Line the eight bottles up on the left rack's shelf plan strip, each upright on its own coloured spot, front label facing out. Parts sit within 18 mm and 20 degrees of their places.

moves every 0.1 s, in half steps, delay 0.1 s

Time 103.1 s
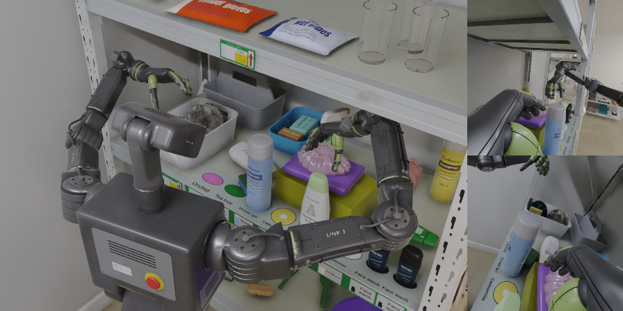C535 R561708537474596495449490585087t515496624i521598626m504597625r487598622l472598606e584694451 L453691590536553423412547491089t515505625i521401626m503402626r487401622l472401605e388712565

R560498517495552503500
R559498516495552503500
R557500517495552503500e500492490
R557502517496550505500e500490493
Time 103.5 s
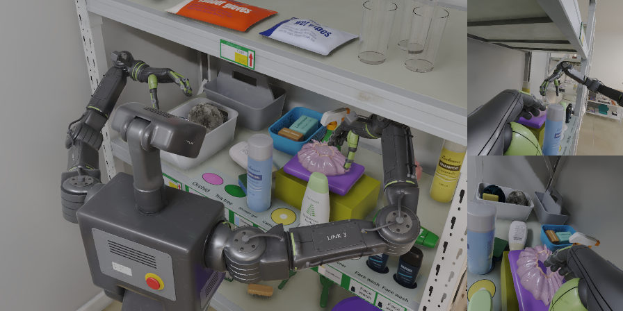C535 R574708542471596502486493599087t515496624i521598626m504597625r487598622l472598606e584693448 L453691590536553423412547491089t515505625i521401626m503402626r487401622l472401605e388712565

R556500515496550505500
R555502513498552504500
R555502513499552503500
R555500513501552504500
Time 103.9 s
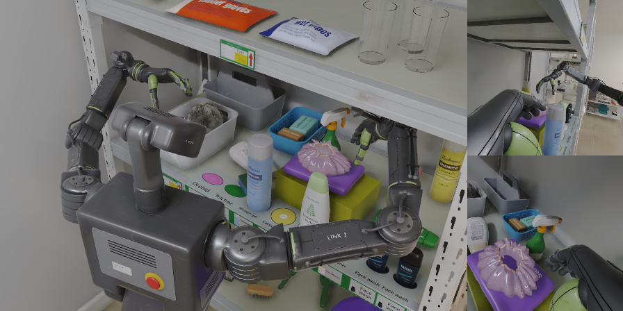C535 R585709546469595510519495598087t515496624i521598626m504597625r487598622l472598606e584692447 L453691590536553423412547491089t515505625i521401626m503402626r487401622l472401605e388712565

R555500513502550506500
R555502513505550507500
R554502512506552505500
R556502511508552504500e498492497
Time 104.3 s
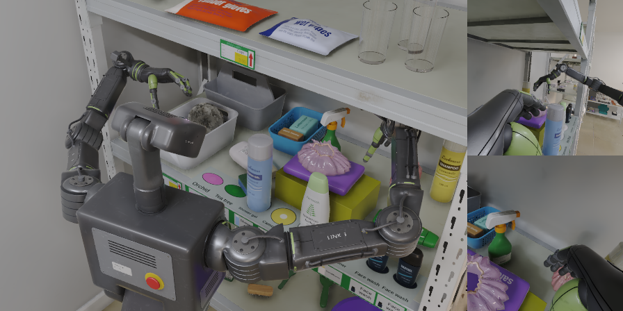C535 R599710550472593526558495581087t515496624i521598626m504597625r487598622l472598606e584692446 L453691590536553423412547491089t515505625i521401626m503402626r487401622l472401605e388712565

R554502509511550505500e499494503
R556502508515550504500e500500500
R558504507517550503500
R558504504517548503500
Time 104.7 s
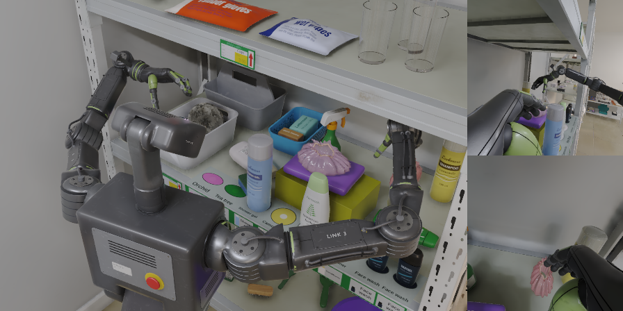C535 R612710553482588543584491553087t515496624i521598626m504597625r487598622l472598606e584691445 L453691590536553423412547491089t515505625i521401626m503402626r487401622l472401605e388712565

R558504504519548504500
R560506500524548503500
R561506497527546504500
R562508492530544501500
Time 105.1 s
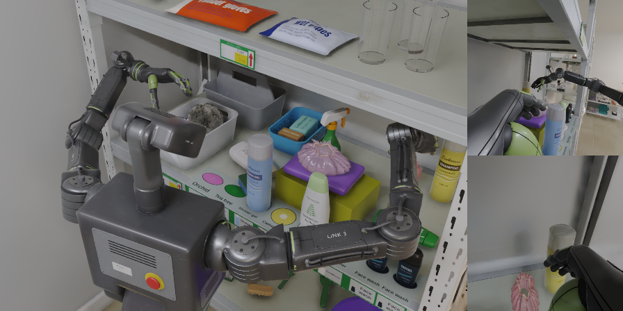C535 R625712554495581559596488524087t515496624i521598626m504597625r487598622l472598606e584693446 L453691590536553423412547491089t515505625i521401626m503402626r487401622l472401605e388712565

R563506489532542500500
R566506487534538501500
R568506485537534501500
R565506485540530502500
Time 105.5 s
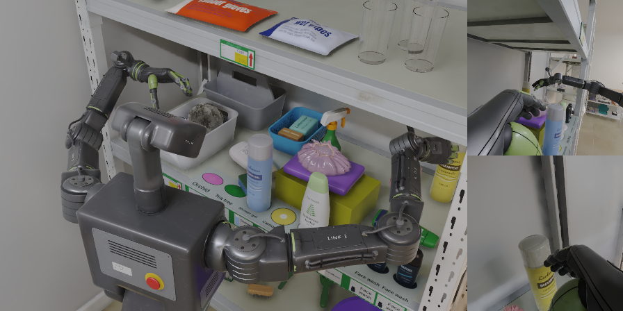C535 R642713553516562577599488489087t515496624i521598626m504597625r487598622l472598606e585698446 L453691590536553423412547491089t515505625i521401626m503402626r487401622l472401605e388712565

R560504486542526501500e501520504
R554500487542520501500e501514509
R547498490542514501500
R538498491534510501500
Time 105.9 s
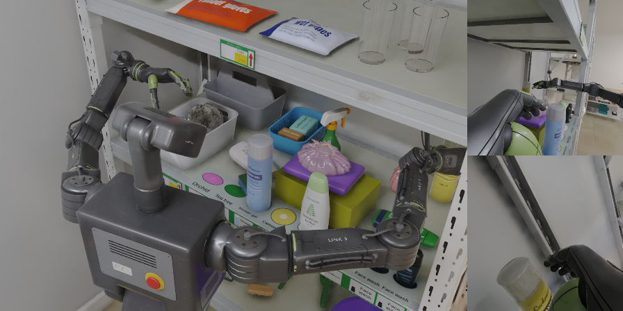C535 R655713551528537589596495472087t515496624i521598626m504597625r487598622l472598606e585702446 L453691590536553423412547491089t515505625i521401626m503402626r487401622l472401605e388712565

R527498494527506501500
R512496497516502502500
R501496497
hold
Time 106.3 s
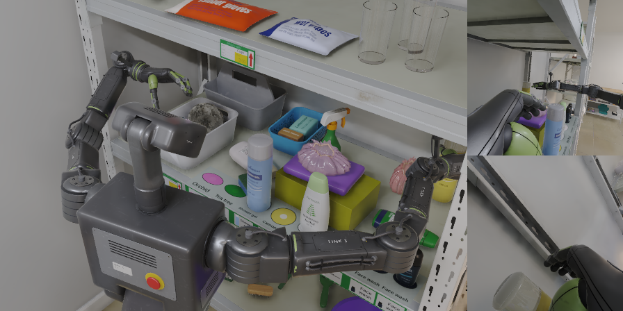C535 R659713551530526592595500469087t515496624i521598626m504597625r487598622l472598606e585704447 L453691590536553423412547491089t515505625i521401626m503402626r487401622l472401605e388712565

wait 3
R497496499
R497494499
hold
hold
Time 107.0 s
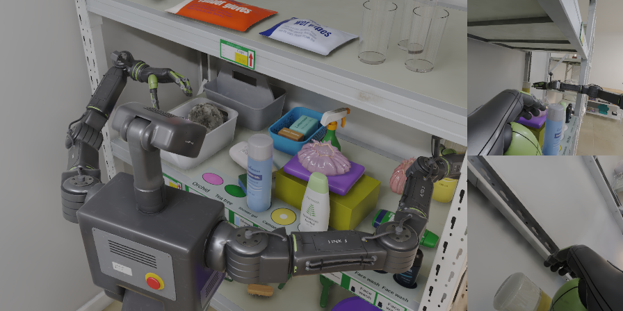C535 R659712551530526592595500469087t515496624i521598626m504597625r487598622l472598606e585704447 L453691590536553423412547491089t515505625i521401626m503402626r487401622l472401605e388712565

hold
R500502514
R504506531502502499500
R507510542
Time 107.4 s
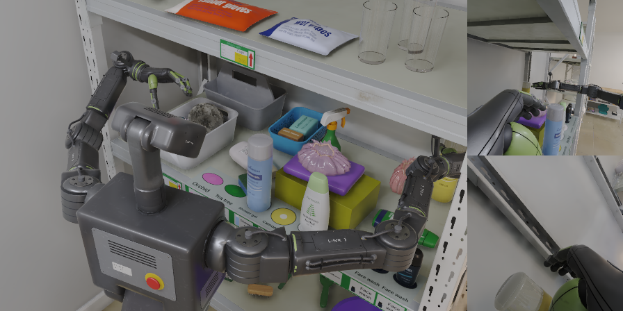C535 R659713554530526592595500469087t515496624i521598626m504597625r487598622l472598606e584705451 L453691590536553423412547491089t515505625i521401626m503402626r487401622l472401605e388712565

R508510543t500501500r500498500l500499501
R507506539t500510501i500496500m500497500
R504504531t500505500m500495500r500496500l500497501
R502502518i500497500r500496500l500498501
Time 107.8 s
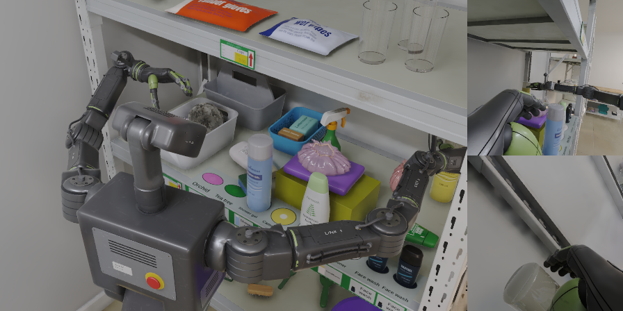C535 R662716563530525592595500468077t515502625i521594626m504595625r487596622l472595607e582706462 L453691590536553423412547491089t515505625i521401626m503402626r487401622l472401605e388712565

R500500510t500506500i500497500
Rt501521500i500489501m500494500
Rt500499500i500499500m499500500
Rt499492499m500501500
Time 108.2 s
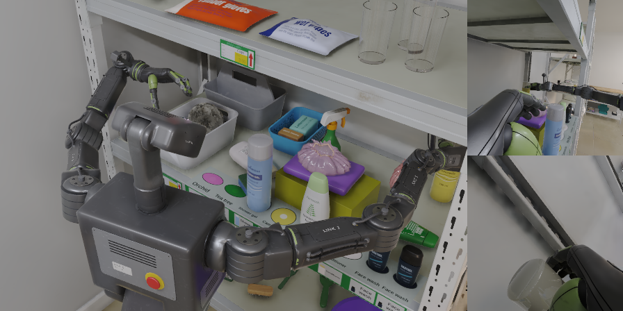C535 R662716564530525592595500468065t516510625i521589626m504590625r487593622l472594607e582706464 L453691590536553423412547491089t515505625i521401626m503402626r487401622l472401605e388712565

Rt499495499i500504499m500489500r500488500l500489502
Rt500498500m500488500
Rm500488500r500488500l500487501
Rt500509500i500496500m500500499r500501500l500501500
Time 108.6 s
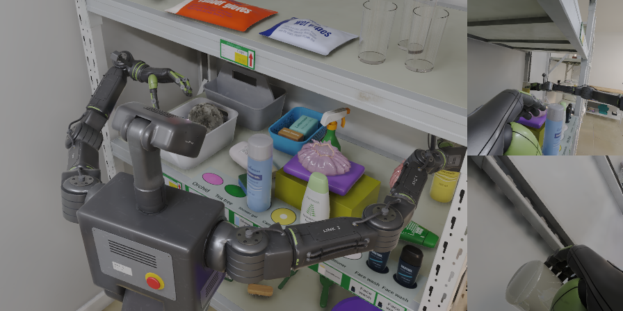C535 R662716564531525592595500468070t515502625i521593625m504582626r487581622l472582609e582706464 L453691590536553423412547491089t515505625i521401626m503402626r487401622l472401605e388712565

Rt501527498i500486501m500498499
Rt503541493i500479500m500493498r500503500
R496492498t503539492i500480499m500485497r501492499
R498488497t503541489i500478497m500480496l500498500
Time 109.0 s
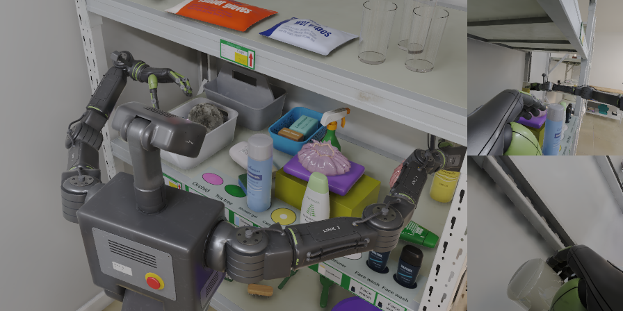C535 R662716564531526592595500468061t515511625i521587626m504586625r487585622l472586609e582706464 L453691590536553423412547491089t515505625i521401626m503402626r487401622l472401605e388712565

R498478497i499477497r501491499l500496500
R498466497r501491499
R495458496r501491499
R492460496
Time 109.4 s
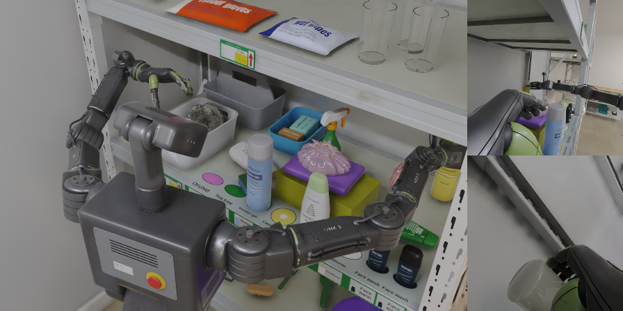C535 R663712564531526592595500468060t514509624i520585626m503584625r487582621l473582609e582704464 L454691590536553423412547491089t515505625i521401626m503402626r487401622l472401605e388712565

R491470497
Re497490509
hold
hold
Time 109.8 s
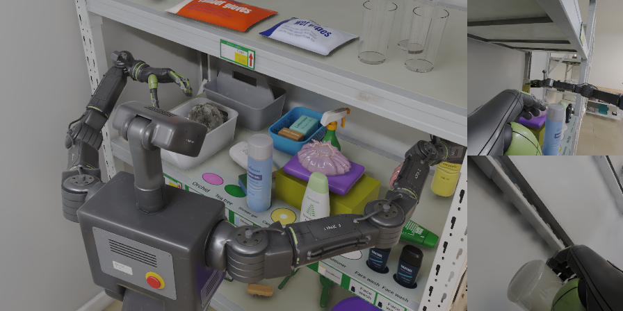C535 R662709564531526592595500468060t514509624i520585626m503584625r487582621l473582609e582702464 L453691590536553423412547491089t515505625i521401626m503402626r487401622l472401605e388711565

hold
hold
hold
R492488496
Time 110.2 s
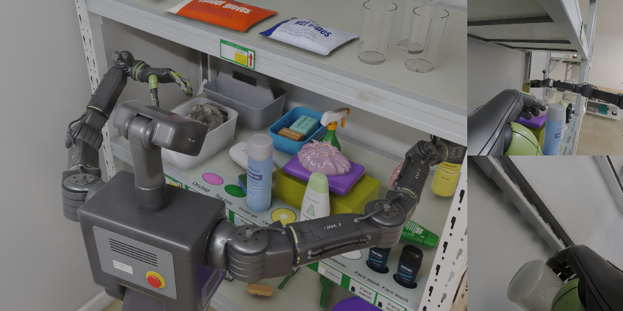C535 R662709564531526592595500468060t514509624i520585626m503584625r487582621l473582609e582702464 L453691590536553423412547491089t515505625i521401626m503402626r487401622l472401605e388711565

hold
R492492496
hold
hold
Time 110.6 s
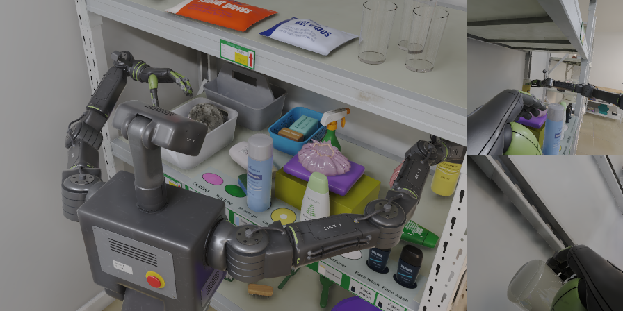C535 R662709564531526592595500468060t514509624i520585626m503584625r487582621l473582609e582702463 L453691590536553423412547491089t515505625i521401626m503402626r487401622l472401605e388711565

hold
R493470500502502499500
R492448506501504497500
R484428518501506497500
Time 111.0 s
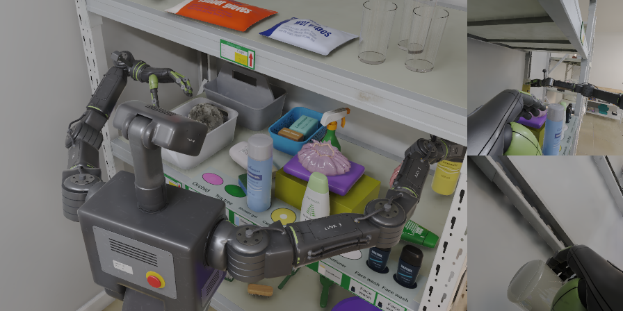C535 R662705565532525591594500467060t514509624i520585626m503584625r487582621l473582609e582701464 L454691590536553423412547491089t515505625i521401626m503402626r487401622l472401605e388711565

R473422528500508500500
R463422538e478462553
R456432545e474464554
R449446549502498499500e473476550
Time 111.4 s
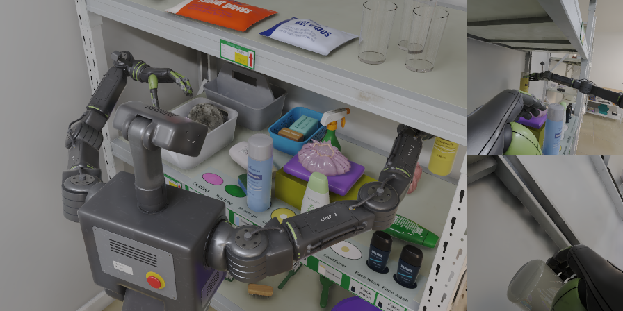C535 R656691573535526590593500464060t514509624i520585626m503584625r487582621l473582609e578694473 L453691590536553423412547491089t515505625i521401626m503402626r487401622l472401605e388712565

R444458553502496499500e473482550
R441476555502494499500e475490549
R441484555502492499500e474494544
R441492555500490500500e472498541
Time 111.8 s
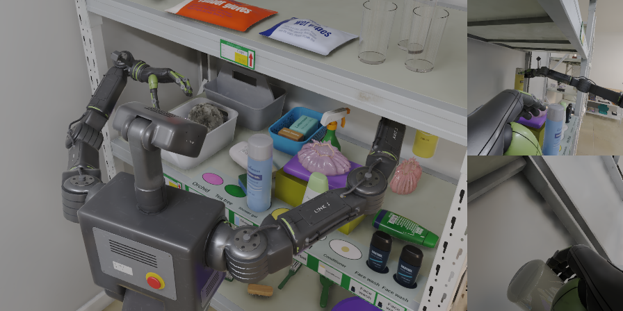C535 R644685585531525592595500468060t514509624i520585626m503584625r487582621l473582609e573691481 L453691590536553423412547491089t515505625i521401626m503402626r487401622l472401605e388712565

R439498553500488500500e475500541
R433504555500488500500e473502538
R430506557500488500500
R424506559500486500500
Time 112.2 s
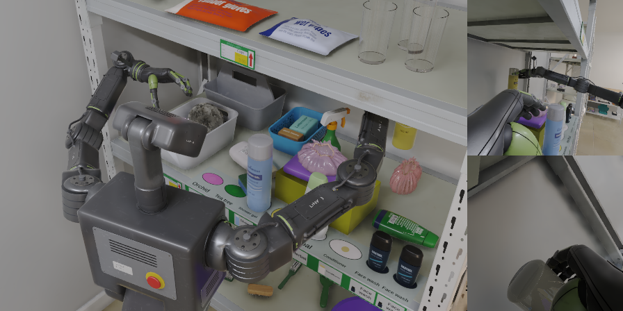C535 R631687598523526594597500476060t514509624i520585626m503584625r487582621l473582609e568691489 L453691590536553423412547491089t515505625i521401626m503402626r487401622l472401605e388712565

R420506560500486500500
R414508559500486500500
R411506558500486500500
R411504554500484500500e461500539
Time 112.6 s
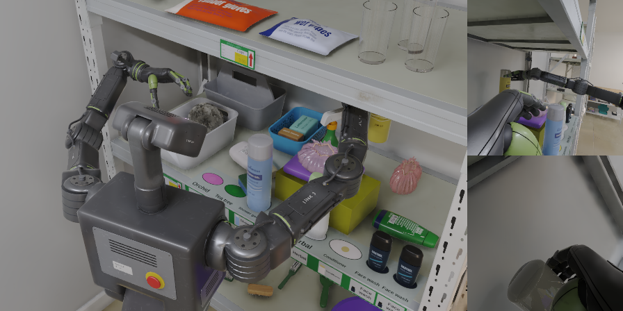C535 R613690612513526596599500486060t514509624i520585626m503584625r487582621l473582609e562693497 L453691590536553423412547491089t515505625i521401626m503402626r487401622l472401605e388712565

R409500547502484499500i501480498m502482496r500492499e466498535
R415498539502486499500e469500526
R419496531501486502500
R424496523501486502500
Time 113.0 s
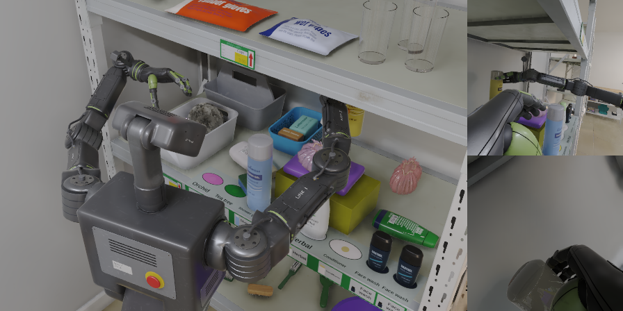C535 R596691622504526597600500496060t514509624i520585626m503584625r486582621l473582609e558692501 L453691590536553423412547491089t515505625i521401626m503402626r487401622l472401605e388712565

R424494516500486500500
R415492510498486501500
R404490505498484501500e495494503
R396490496500482500500e502492499
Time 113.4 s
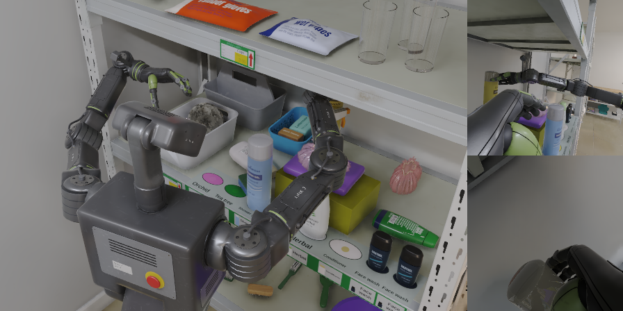C535 R575691626492527596600501508060t514509624i521585626m504584625r486582621l473582609e556692502 L453691590536553423412547491089t515505625i521401626m503402626r487401622l472401605e388712565

R396490489500482500500e505498494
R397492480500484500500e505500497
R400494474501484502500e507500495
R401498468499484503500e507500493
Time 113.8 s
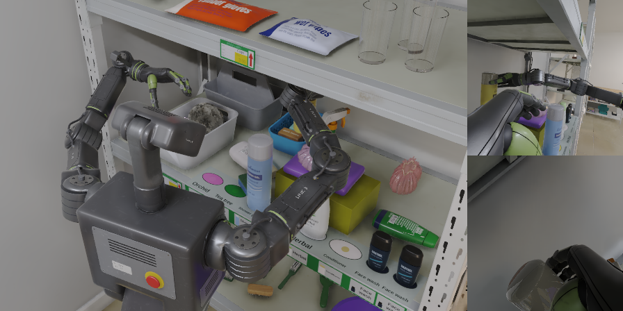C535 R553690623481527594598501520060t514509624i521585626m504584625r486582621l473582609e558692500 L453691590536553423412547491089t515505625i521401626m503402626r487401622l472401605e388712565

R401496465498484501500e503500498
R402498463500484500500e502498499
R403500460501484502500e500498500
R404504454500486500500e499514503
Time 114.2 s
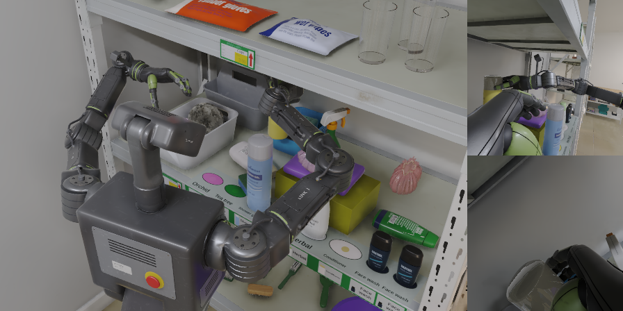C535 R531691615470527591595502531060t514509624i521585626m504584625r486582621l473582609e560691499 L453691590536553423412547491089t515505625i521401626m503402626r487401622l472401605e388712565

R405506453500486500500e497524507
R405512453500484500500e493536512
R409512451501484502500e490538514
R409520448501484502500e485546517
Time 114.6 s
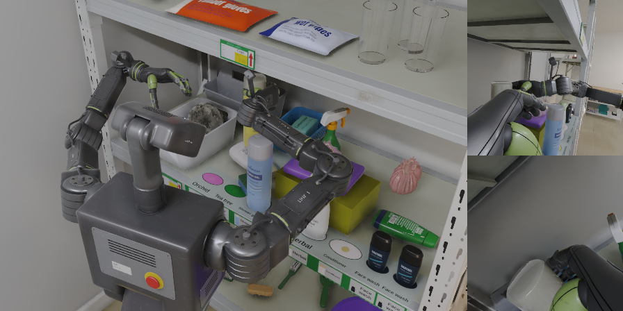C535 R510694605460527588591502541060t514509624i521585626m504584625r486582621l473582609e559698500 L453691590536553423412547491089t515505625i521401626m503402626r487401622l472401605e388712565

R411522447500484500500e485548517
R412532449500484500500e480560516
R417538450500484500500e477560516
R428546455501486502500e476568511
